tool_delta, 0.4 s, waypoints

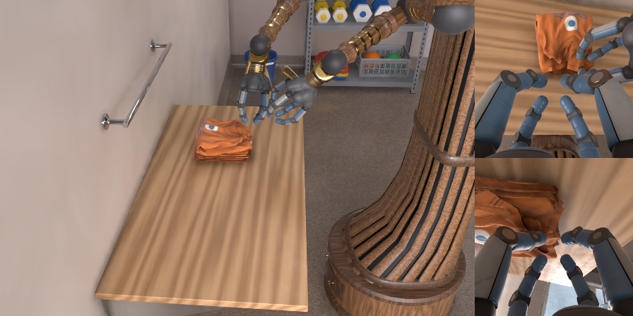R 24 957 1633, -15 89 -43, 76 -17 -63, 40, tips 0 -30 179, 30 0 179, 0 30 179, -30 0 179. L 111 871 1519, -67 73 13, -48 -55 69, 36, tips 0 28 179, 28 0 179, 0 -28 179, -28 0 179. Base. Camera 1080, -2 57 82, 100 3 0

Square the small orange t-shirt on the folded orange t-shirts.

R502498533500500500501i500500500m500500500r500500500 L500500500500500500501t500501500i501500500m500500500r500500500
